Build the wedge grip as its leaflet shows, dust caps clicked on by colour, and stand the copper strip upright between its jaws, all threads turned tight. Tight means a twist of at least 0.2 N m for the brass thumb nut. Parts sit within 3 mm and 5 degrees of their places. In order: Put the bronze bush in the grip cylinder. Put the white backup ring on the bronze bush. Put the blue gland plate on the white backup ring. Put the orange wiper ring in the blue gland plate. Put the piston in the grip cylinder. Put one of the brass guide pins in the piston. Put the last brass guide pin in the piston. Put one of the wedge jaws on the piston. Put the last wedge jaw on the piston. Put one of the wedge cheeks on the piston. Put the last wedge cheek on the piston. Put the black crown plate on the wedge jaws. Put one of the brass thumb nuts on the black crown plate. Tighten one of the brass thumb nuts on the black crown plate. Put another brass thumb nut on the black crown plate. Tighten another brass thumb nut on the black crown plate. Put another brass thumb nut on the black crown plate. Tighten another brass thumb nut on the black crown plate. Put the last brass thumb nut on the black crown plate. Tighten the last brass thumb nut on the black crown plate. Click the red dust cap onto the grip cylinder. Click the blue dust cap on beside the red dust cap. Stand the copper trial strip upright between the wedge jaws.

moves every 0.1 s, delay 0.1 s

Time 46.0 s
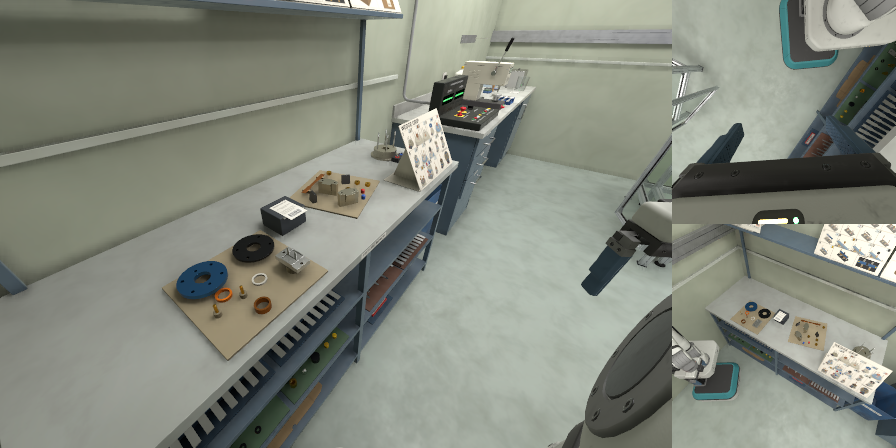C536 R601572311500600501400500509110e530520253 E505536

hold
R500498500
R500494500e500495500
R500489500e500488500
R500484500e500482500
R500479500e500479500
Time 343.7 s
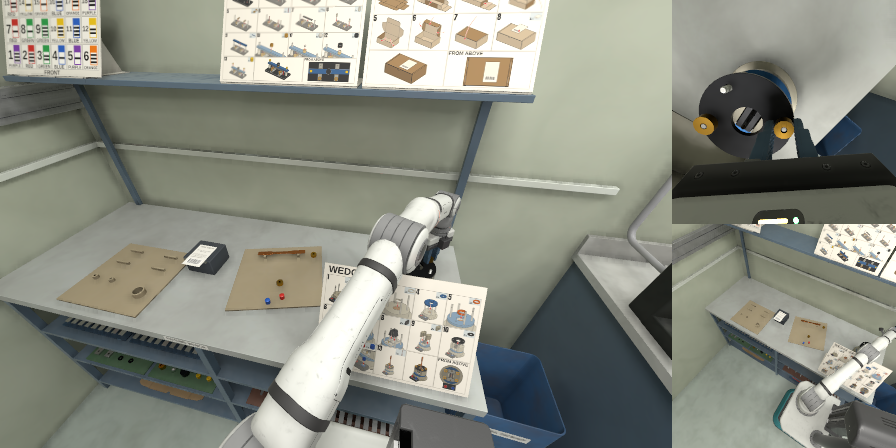C536 R581662422500600500592500539025e528581349 E423536

R499498500500543499500
R499498500500530499510
R499498500500515500506
R499499500500503500500
R500501500500490500500
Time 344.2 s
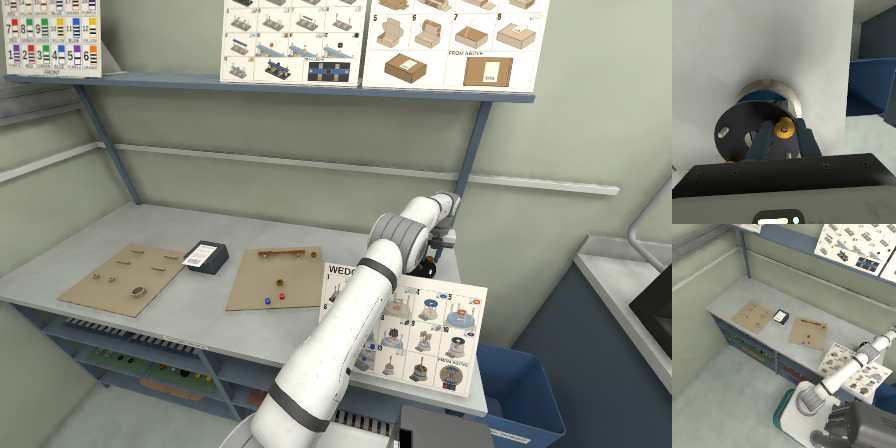C536 R581661422500600500597500474035e528581349 E423536

R500501500500478500500
R500500500500464500500
R500499500500453500500
R500499500500447500500
R500500500500446500500
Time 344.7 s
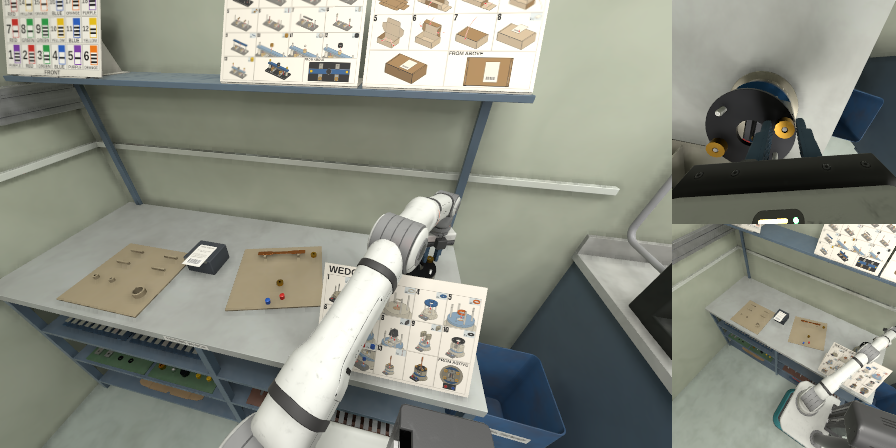C536 R581661422500600500598500522031e528581349 E423536

R500500500500446500500
R500500500500445500500
R500500500500445500500
R500500499499446501500
R500500499499446501500
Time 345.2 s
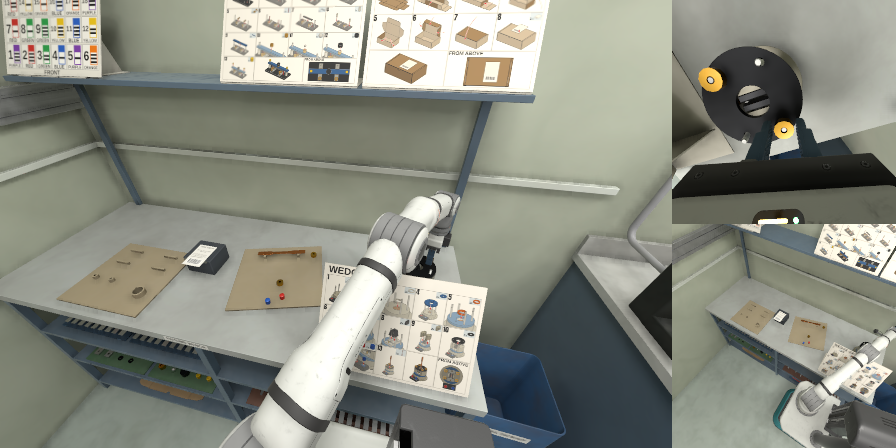C536 R581661422500600501535499594031e528581349 E423536

R500500500500446500500
R499499500500446500500
R499499500500446500500
R500500500500445501500
R500500500500445501500
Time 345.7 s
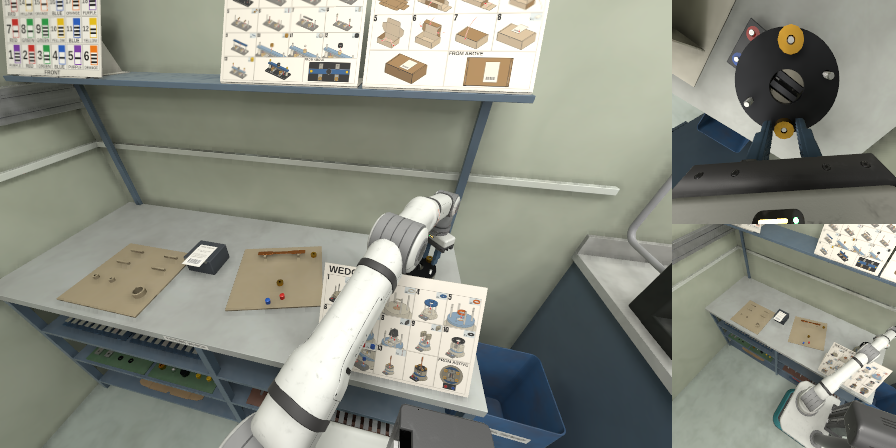C536 R581661422500600500442500581031e528581349 E423536

R500500500500446500500
R500500500500446500500
R500500500500446500500
R500500500500446500500
R499499500500446500500
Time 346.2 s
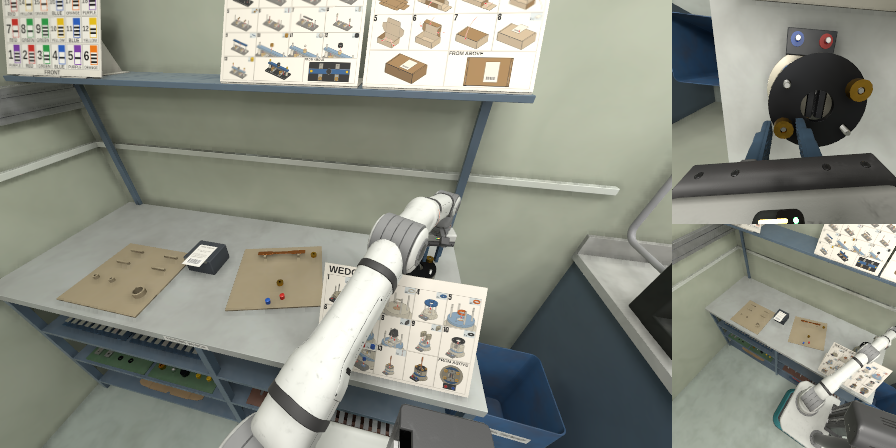C536 R581661422500600500400500496031e528581349 E423536

R499499500500445500500
R500500500500445500500
R500500500500446501500
R500500500500446501500
R500500500500446500500
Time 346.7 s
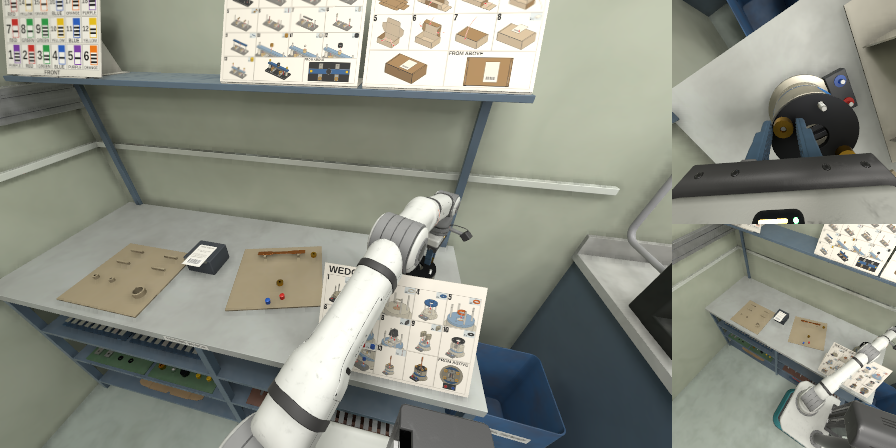C536 R581661422500600500448500415031e528581349 E423536

R500500500500446500500
R500499500500448500500
R500500500500458500500
R500500500500471500483
R499500500500484500500
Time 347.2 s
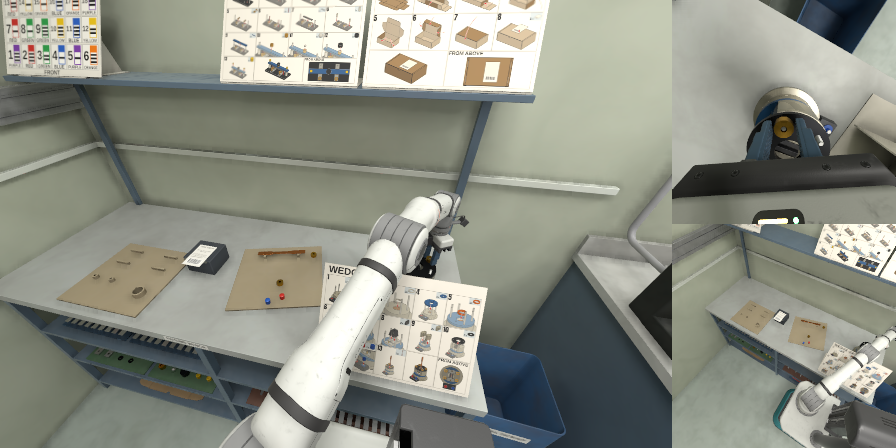C536 R581661422500600500536500407031e528581349 E423536

hold
R500499500500499500500
hold
hold
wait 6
R500499500500510500500
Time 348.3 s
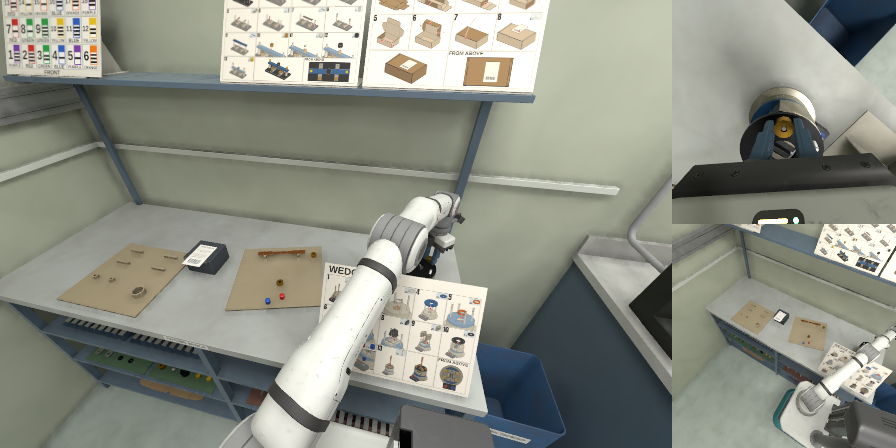C536 R581661422500600500549500413025e528581349 E423536

R500499500500522500500
R500499500500536500500
R501499500500547500500
R501499500500553499500
R501499500500554499500
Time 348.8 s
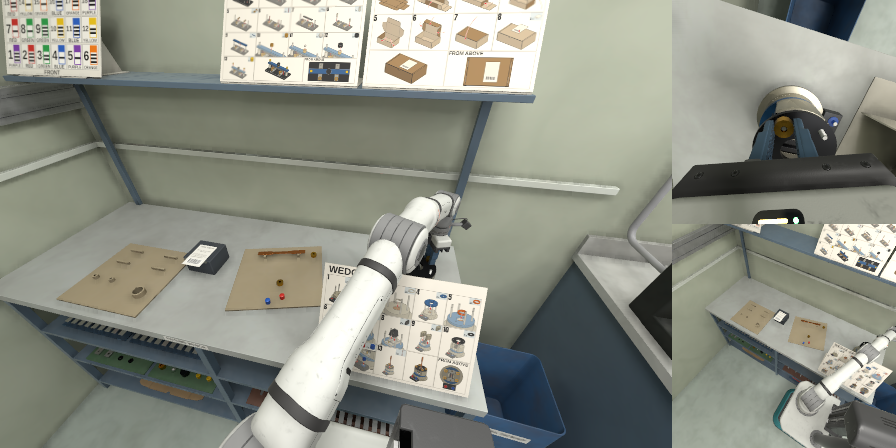C536 R581661422500600500503500400025e528581349 E423536

R501499499500555499500
R501499499500555499500
R500499499500554499500
R500498499500554499500
R500498499500555499500
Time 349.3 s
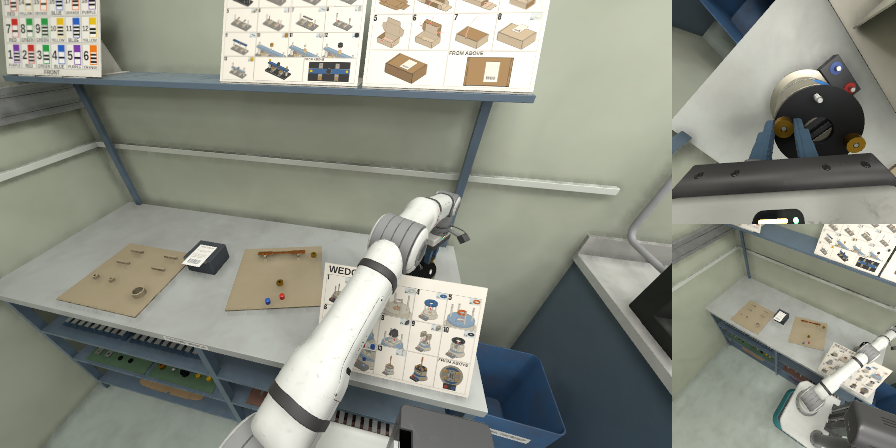C536 R581661422500600500418500442025e528581349 E423536

R500498499500555500500
R500498499500554500500
R500498499500554500500
R499498499500555500500
R499498499500555500500
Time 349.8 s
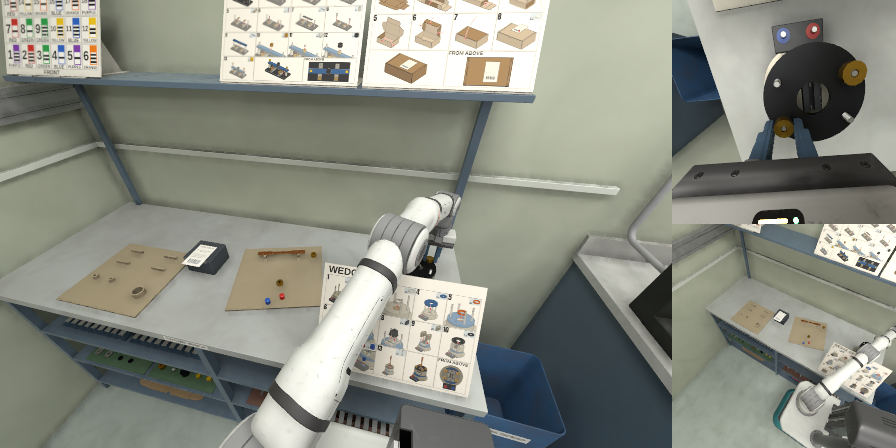C536 R581661422500600500407500536025e528581349 E423536

R499498499500554500500
R499498499499554499500
R499498499499554499500
R499498499500555500500
R498498499500555500500
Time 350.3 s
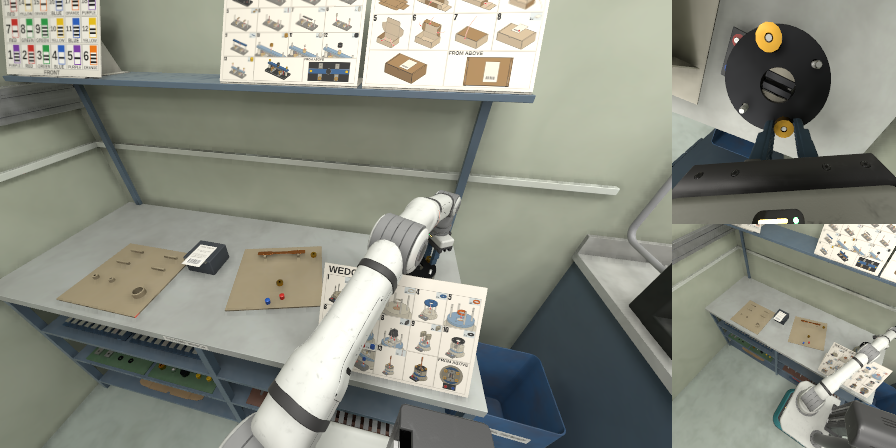C536 R581661422500600500479500598025e528581349 E423536

R498498500500554500500
R498498500500554500500
R499498500500555500500
R499498500500555499500
R499498500500554499500
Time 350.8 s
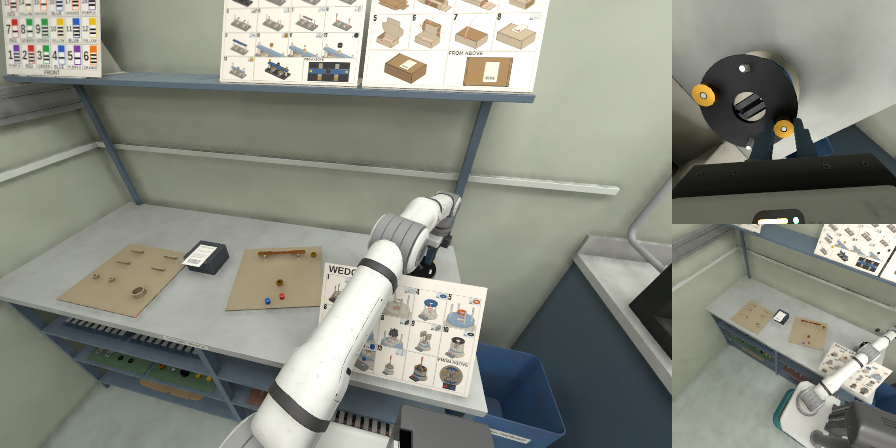C536 R581661422500600500577500564025e528581349 E423536

R499498500500554500500
R499498501500552500500
R499498501500543499500
R499498501500530499510
R500498501500515500506
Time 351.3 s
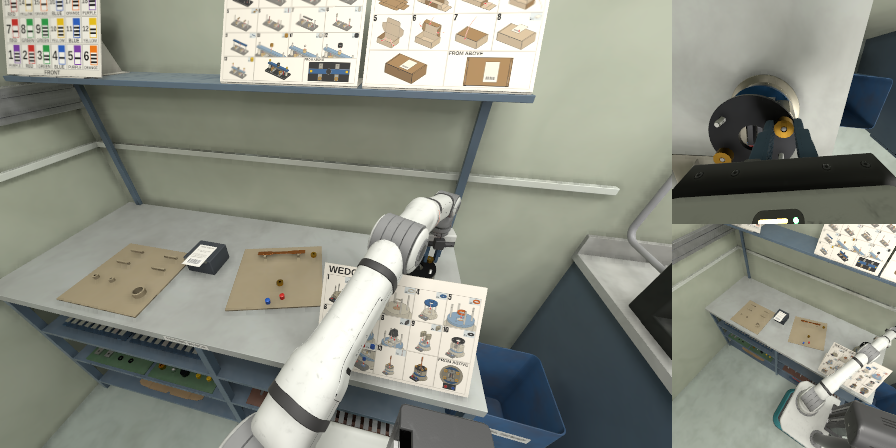C536 R581662422500600500599500487025e528581349 E423536

R500498501500503500500
R500500499500490500500
R500501499500478500500
R500500500500464500500
R499500500500453500500
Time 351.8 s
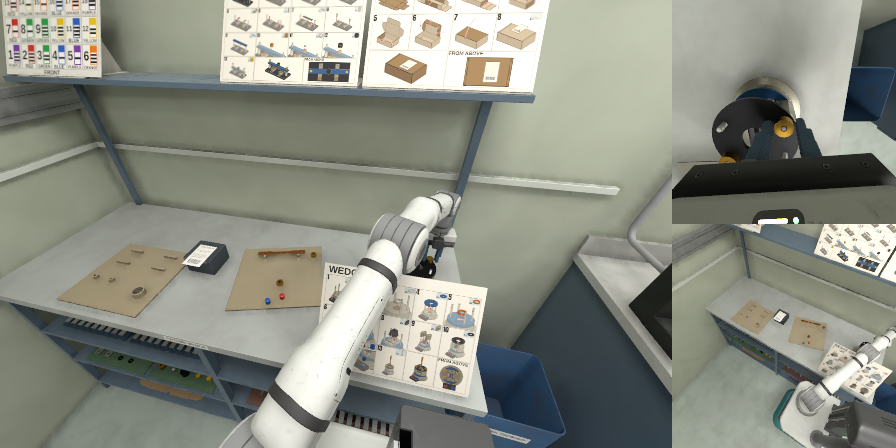C536 R581661422500600500599500489031e528581349 E423536

R499500500500447500500
R500500500500446500500
R500500500500445501500
R500500500500445501500
R500500500500446500500
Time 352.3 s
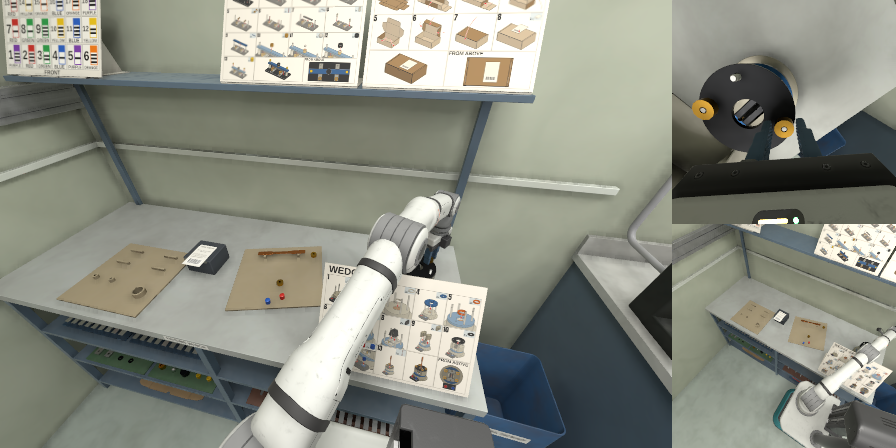C536 R581661422500600500569500573031e528581349 E423536

R500499500500446500500
R499499500500446500500
R500500500500446501500
R500500500500445501500
R500500500500445500500
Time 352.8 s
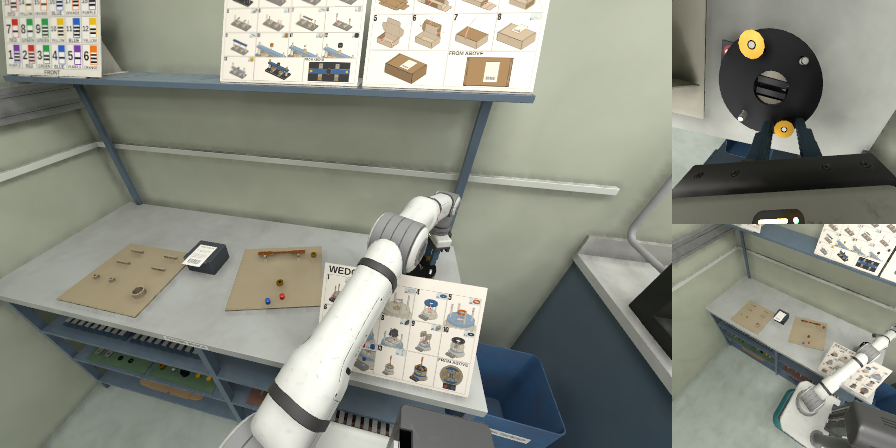C536 R581661422500600500468500595031e528581349 E423536

R500500500500446500500
R499499500500446500500
R500500500500446500500
R500500500500445500500
R500500499500445500500
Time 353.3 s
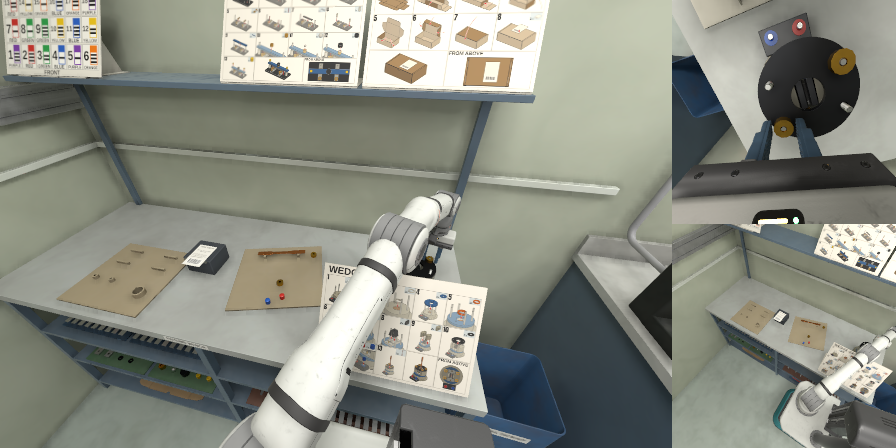C536 R581661422500600500403500525031e528581349 E423536

R500500500500448500500
R500499500500458500500
R499499500500470500500
R499500500500484500500
R500500500
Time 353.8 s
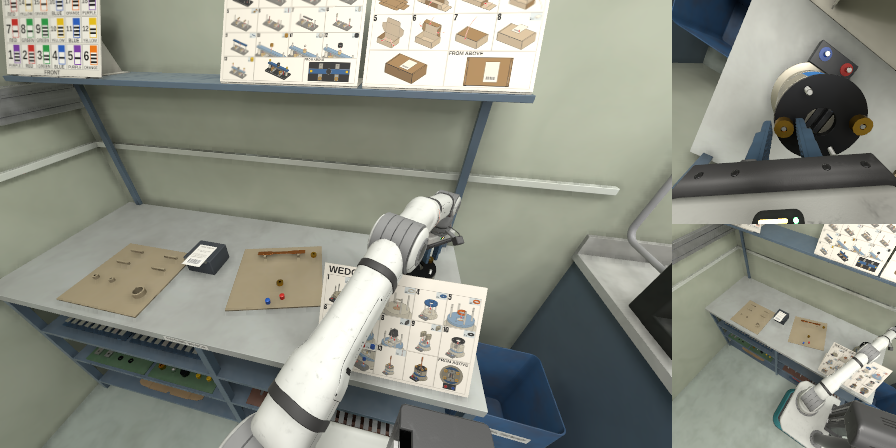C536 R581661422500600500411500455031e528581349 E423536

hold
R500500500500500500483
hold
hold
hold
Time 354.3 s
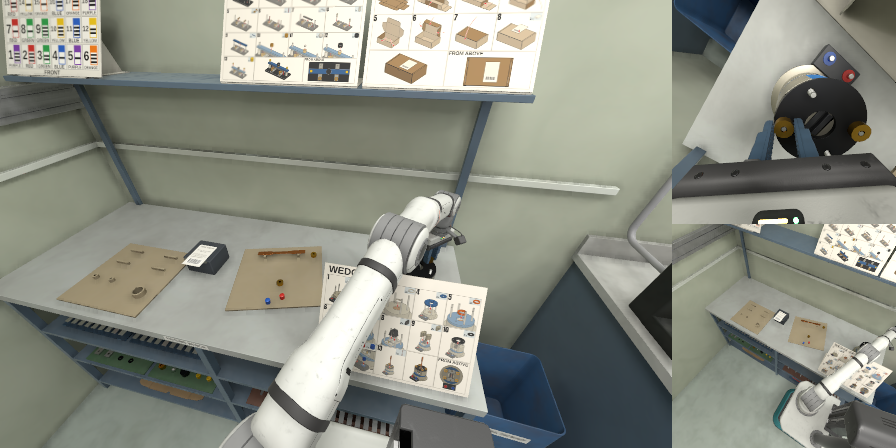C536 R581661422500600500413500451026e528581349 E423536

hold
hold
R499500500500510500500
R499500500500522500500
R499500500500537500500
R499499500500549500500
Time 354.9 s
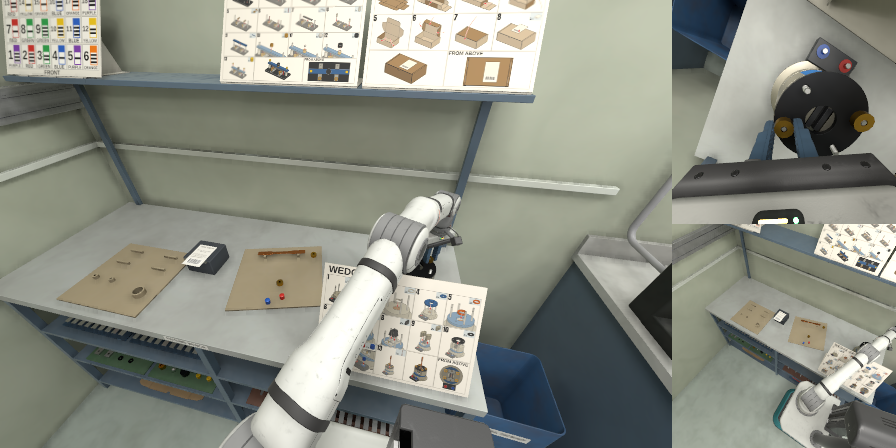C536 R581661422500600500402500478025e528581349 E423536

R499499500500555500500
R500499500500556500500
R500499500500556500500
R500499500500555500500
R500499500500555500500
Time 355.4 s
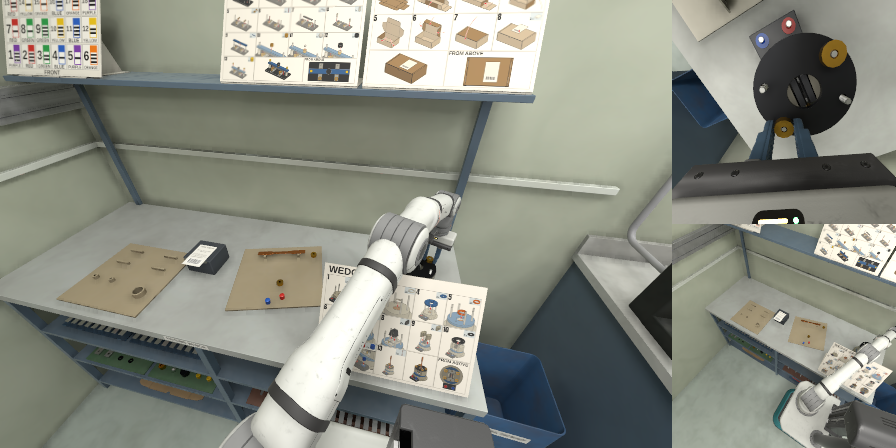C536 R581661422500600500429500571025e528581349 E423536

R500499500499556500500
R500499500499556500500
R500499500500556499500
R500499500500556499500
R500499500500556499500
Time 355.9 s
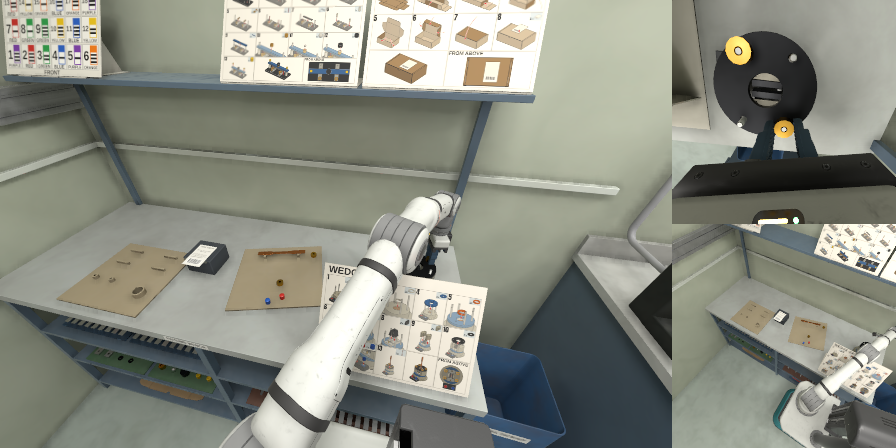C536 R581661422500600500512500599025e528581349 E423536

R500499500500557500500
R499499500500554500500
R499499500500544500500
R499499500500531500500
R500499500500517500500
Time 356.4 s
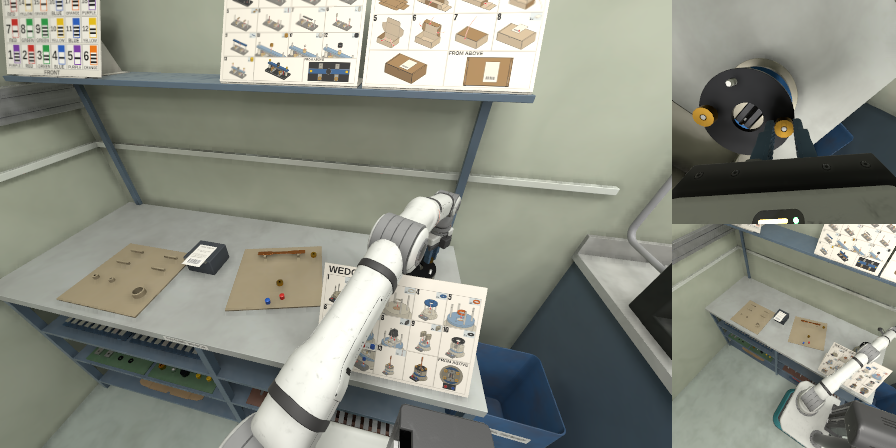C536 R581661422500600500584500554024e528581349 E423536

hold
R500499499500503500500
hold
hold
R500499499500512500500
